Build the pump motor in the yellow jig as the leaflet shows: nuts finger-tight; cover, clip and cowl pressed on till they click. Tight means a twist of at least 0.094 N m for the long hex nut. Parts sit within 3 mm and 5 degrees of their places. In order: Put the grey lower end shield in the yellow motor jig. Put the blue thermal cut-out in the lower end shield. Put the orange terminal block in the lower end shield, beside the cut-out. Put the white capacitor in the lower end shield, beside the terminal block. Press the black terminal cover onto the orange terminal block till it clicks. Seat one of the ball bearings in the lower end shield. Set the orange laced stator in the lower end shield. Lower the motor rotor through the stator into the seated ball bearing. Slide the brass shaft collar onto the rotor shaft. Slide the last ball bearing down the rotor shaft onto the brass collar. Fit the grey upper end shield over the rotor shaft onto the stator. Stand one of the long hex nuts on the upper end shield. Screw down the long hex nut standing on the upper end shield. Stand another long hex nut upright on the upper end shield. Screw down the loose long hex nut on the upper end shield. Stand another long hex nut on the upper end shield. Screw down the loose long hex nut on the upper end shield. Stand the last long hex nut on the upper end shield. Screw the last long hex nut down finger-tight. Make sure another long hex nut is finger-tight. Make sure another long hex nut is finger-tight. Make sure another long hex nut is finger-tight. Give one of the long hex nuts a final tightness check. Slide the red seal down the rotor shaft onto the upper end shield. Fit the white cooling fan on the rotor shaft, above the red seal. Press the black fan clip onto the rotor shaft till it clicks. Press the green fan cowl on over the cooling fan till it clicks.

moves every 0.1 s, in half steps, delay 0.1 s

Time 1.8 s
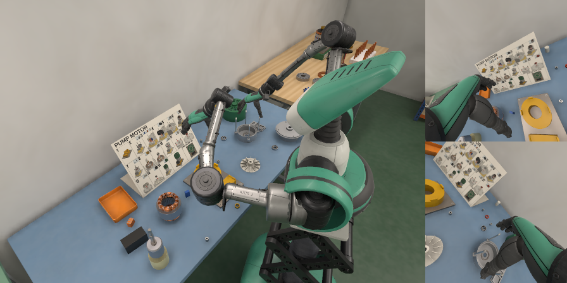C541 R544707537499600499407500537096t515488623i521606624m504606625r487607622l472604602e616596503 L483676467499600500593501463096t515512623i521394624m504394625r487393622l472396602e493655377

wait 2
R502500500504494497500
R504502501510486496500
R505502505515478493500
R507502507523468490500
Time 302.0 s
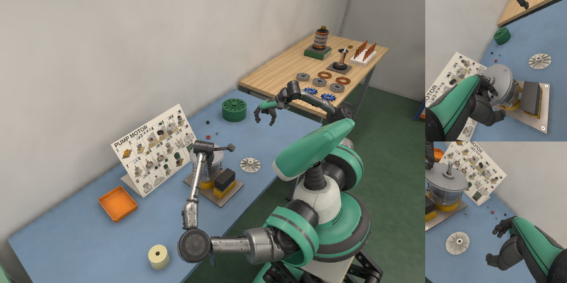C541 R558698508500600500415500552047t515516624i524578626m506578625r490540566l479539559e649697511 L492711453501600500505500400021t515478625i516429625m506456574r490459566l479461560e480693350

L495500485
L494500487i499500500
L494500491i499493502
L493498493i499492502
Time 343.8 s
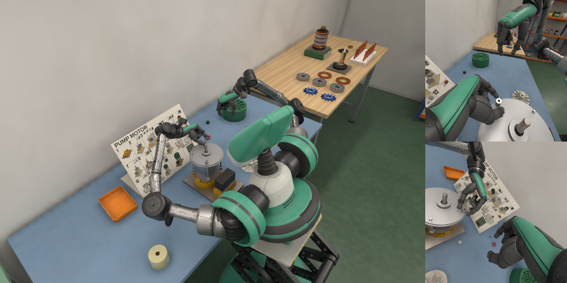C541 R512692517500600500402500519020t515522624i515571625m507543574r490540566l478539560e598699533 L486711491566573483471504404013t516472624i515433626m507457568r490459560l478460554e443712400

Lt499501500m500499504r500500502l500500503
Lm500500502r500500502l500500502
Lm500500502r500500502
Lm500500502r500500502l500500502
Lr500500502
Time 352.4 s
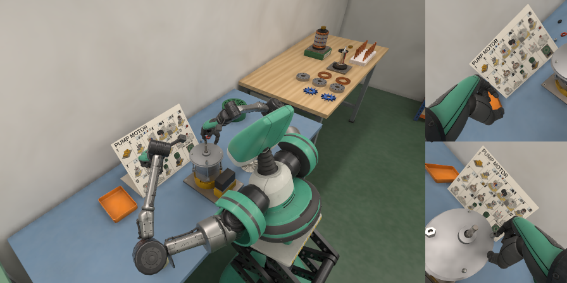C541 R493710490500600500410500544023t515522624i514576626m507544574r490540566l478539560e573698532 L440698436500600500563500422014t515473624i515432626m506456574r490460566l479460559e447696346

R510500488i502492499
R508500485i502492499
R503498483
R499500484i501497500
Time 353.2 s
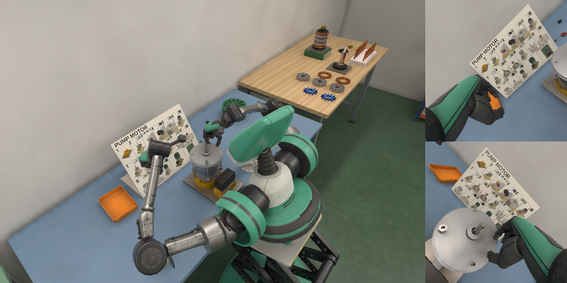C541 R494711486500600500410500544018t515522624i516566625m507544574r490540566l478539560e571697532 L440698436500600500563500422014t515473624i515432626m506456574r490460566l479460559e448696346

R488500498i499505500
R486500500i499506500
R488500504
R491500508i499506501
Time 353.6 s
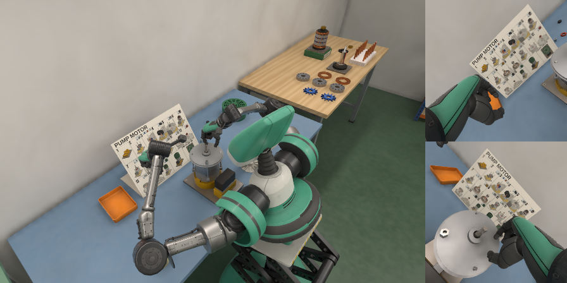C541 R492710485500600500410500544018t515522624i515568625m507544574r490540566l478539560e569697531 L440698436500600500563500422014t515473624i515432626m506456574r490460566l479460559e448696346

R492500511i499507501
R492500513
R494500515i499506501
R499500516
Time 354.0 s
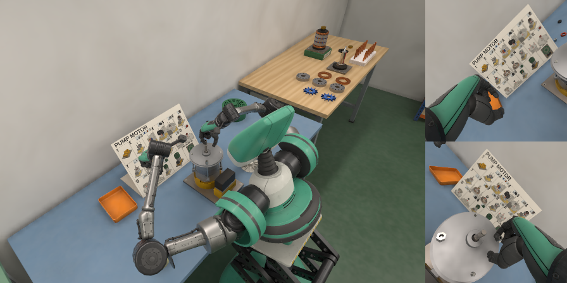C541 R490711486500600500410500543020t515522624i516571625m507544574r490540566l478539560e568697531 L440698436500600500563500422014t515473624i515432626m506456574r490460566l479460559e448696346

R503500518
R507500515i499500500
R510500511i499497499
R511498506i499496499
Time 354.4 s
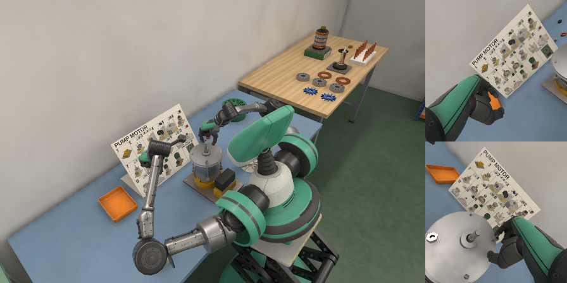C541 R490711489500600500410500544023t515522624i515577626m507544574r490540566l478539560e570698532 L440698436500600500563500422014t515473624i515432626m506456574r490460566l479460559e447696346

R511498502i500496499
R512498500i500494500
R514500498i501493500
R515500495i501492499
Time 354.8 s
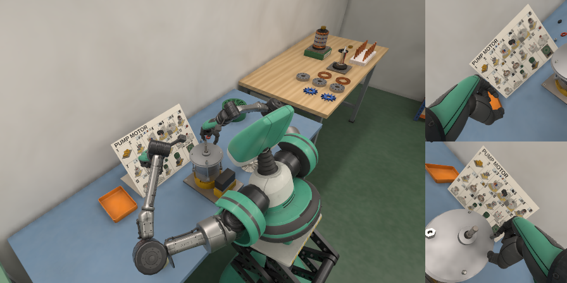C541 R492711490500600500410500544023t515522624i514577626m507544574r490540566l478539560e572698532 L440698436500600500563500422014t515473624i515432626m506456574r490460566l479460559e447696346

R513500492i502491499
R510500488i502491499
R506498485i502492499
R501498484
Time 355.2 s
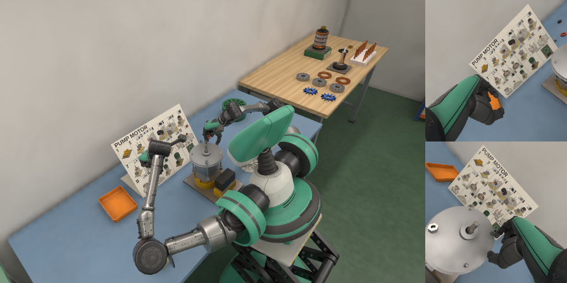C541 R495711490500600500410500544020t515522624i514571625m507543574r490540566l478539560e574698532 L440698436500600500563500422014t515473624i515432626m506456574r490460566l479460559e448696346

R499500484
R496502486i500501500
R494500489i499504501
R492498491i499505501
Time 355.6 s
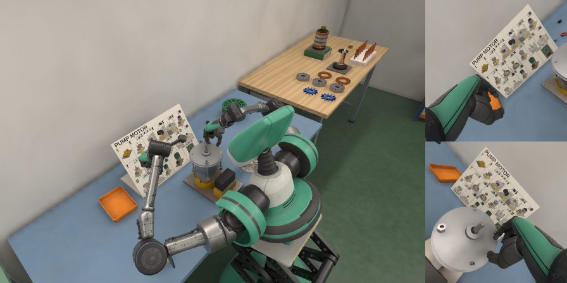C541 R495711486500600500410500544017t515522624i516566624m507544574r490540566l478539560e572698532 L440698436500600500563500422014t515473624i515432626m506456574r490460566l479460559e448696346

R491500493i499506501
R488500498i499506501
R486500502
R487500506i499506501
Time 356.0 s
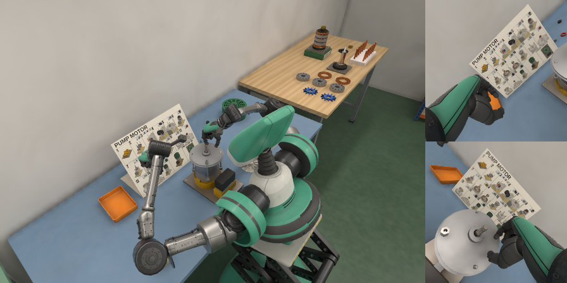C541 R493711485500600500410500544019t515522624i515568625m507544574r490540566l478539560e569697531 L440698436500600500563500422014t515473624i515432626m506456574r490460566l479460559e448696346

R489500510
R492500511i499506500
R494500513i499506500
R496500515
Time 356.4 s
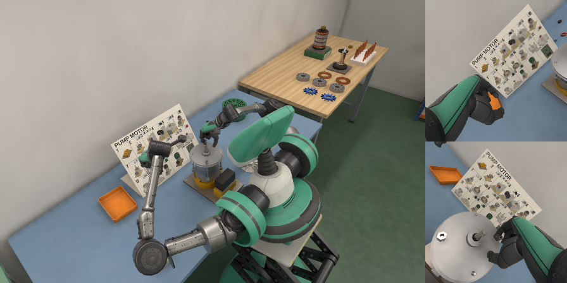C541 R491711486500600500410500544019t515522624i516570626m507544574r490540566l478539560e568697531 L440698436500600500563500422014t515473624i515432626m506456574r490460566l479460559e448696346

R501500518
R505500517
R508498513
R509498509i499497500
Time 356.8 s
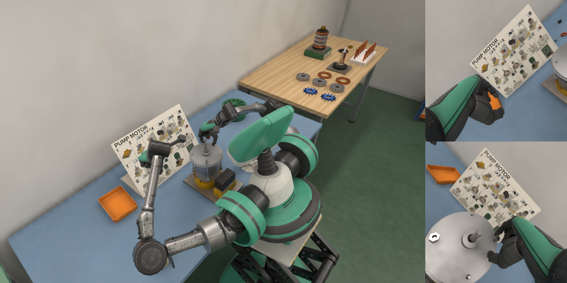C541 R490711488500600500410500544023t515522624i515577626m507544574r490540566l478539560e570698532 L440698436500600500563500422014t515473624i515432626m506456574r490460566l479460559e447696346

R511498506i499495500
R511500502i500494500
R512500500i500494499
R514500498i501493499
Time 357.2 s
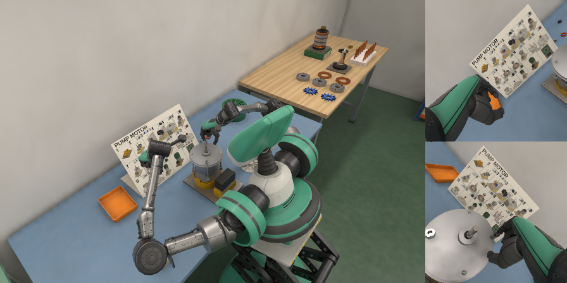C541 R492711490500600500410500544023t515522624i514577626m507544574r490540566l478539560e572698532 L440698436500600500563500422014t515473624i515432626m506456574r490460566l479460559e448696346

R513500494i501492499
R511498490i501492499
R510498488i502491499
R506498485i502491499
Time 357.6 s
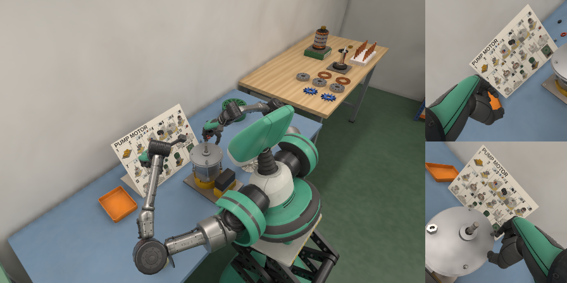C541 R494711490500600500410500545022t515522624i514575626m507543574r490540566l478539560e574698532 L440698436500600500563500422014t515473624i515432626m506456574r490460566l479460559e447696346

R501500482i502493499
R499500482
R496500486i500501500
R492500491i499504501
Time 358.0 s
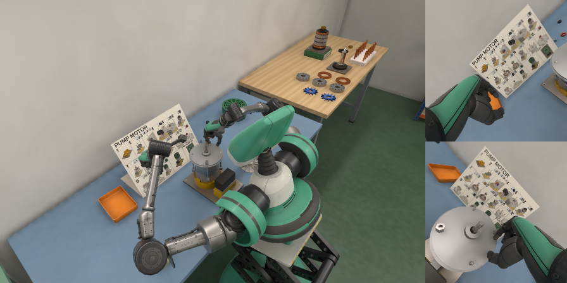C541 R495711487500600500410500544017t515522624i516565624m507544574r490540566l478539560e572698532 L440698436500600500563500422014t515473624i515432626m506456574r490460566l479460559e448696346

R491500493i499505501
R491500495i499506501
R488500498i499506501
R486500500i499507501
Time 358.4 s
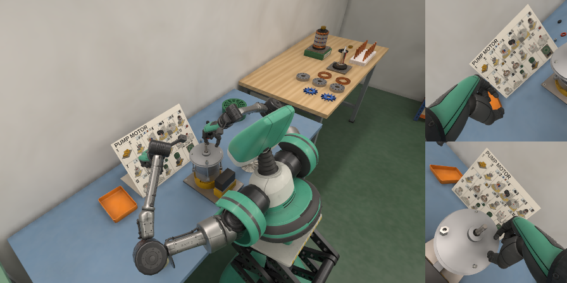C541 R493711485500600500410500544018t515522624i516567625m507544574r490540566l478539560e570697532 L440698436500600500563500422014t515473624i515432626m506456574r490460566l479460559e448696346

R487500506i499507501
R491500509i499506501
R492500511i499506500
R494500513
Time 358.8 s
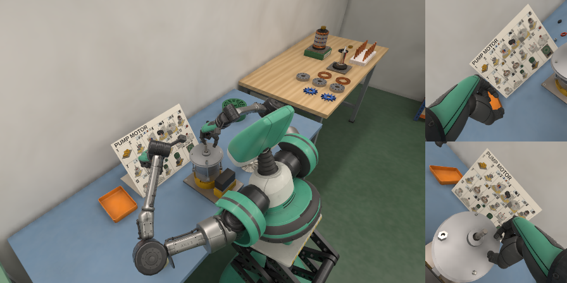C541 R491711485500600500410500544019t515522624i516570626m507544574r490540566l478539560e568697531 L440698436500600500563500422014t515473624i515432626m506456574r490460566l479460559e448696346

R497500517
R501500518
R504500514
R503498508i499499500
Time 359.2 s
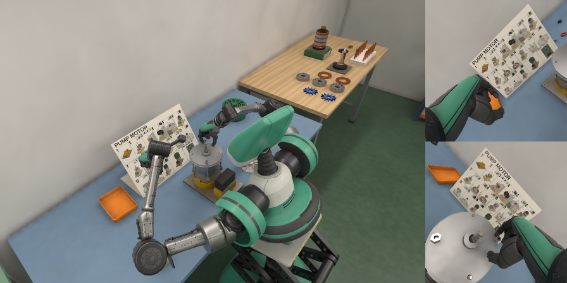C541 R490711488500600500410500544022t515522624i515576625m507544574r490540566l478539560e569698531 L440698436500600500563500422014t515473624i515432626m506456574r490460566l479460559e447696346

R502498502i499497500
Ri499495500
Ri500495500
Ri501494500
Ri501493500
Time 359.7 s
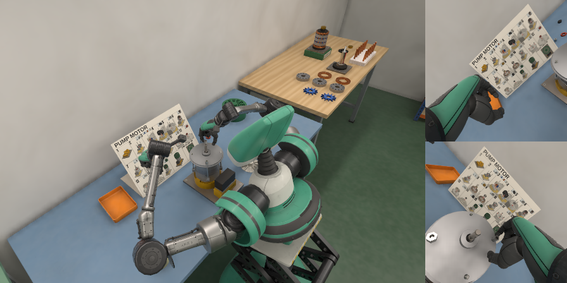C541 R490711489500600500410500544022t515522624i514576626m507543574r490540566l478539560e570698532 L440698436500600500563500422014t515473624i515432626m506456574r490460566l479460559e447696346

Ri501493499
Ri501492499
Ri501492499
Ri501491499
R506498497
R508498501i502490498
R511498504
R515500504i502489498 L502498500
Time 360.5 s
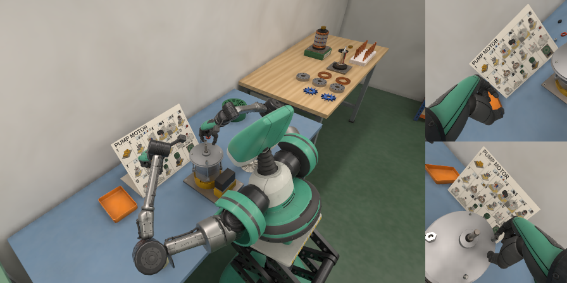C541 R490711489500600500410500544022t515522624i515574626m507544574r490540566l478539560e570698532 L439698436500600500563500422014t515473624i515432626m506456574r490460566l479460559e447696346

R516498499i501489498
R518498497i501488498
R517498493i501487498
R515500490i502488498
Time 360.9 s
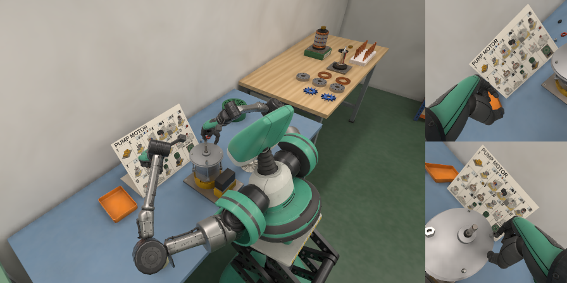C541 R493711490500600500410500545020t515522624i514571625m507544574r490540566l478539560e573698532 L440698436500600500563500422014t515473624i515432626m506456574r490460566l479460559e447696346

R510500486
R506500487i501498499
R502500489i500505501
R502498489i499508502
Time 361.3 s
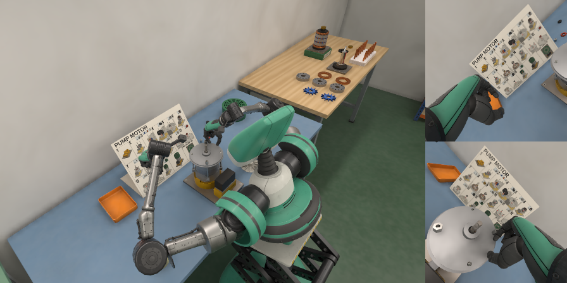C541 R495711488500600500410500544015t515522624i516562623m507544574r490540566l478539560e573698532 L440698436500600500563500422014t515473624i515432626m506456574r490460566l479460559e448696346

R500498488i499508502
R496498488i499507501
R492500491
R489502494i499505501
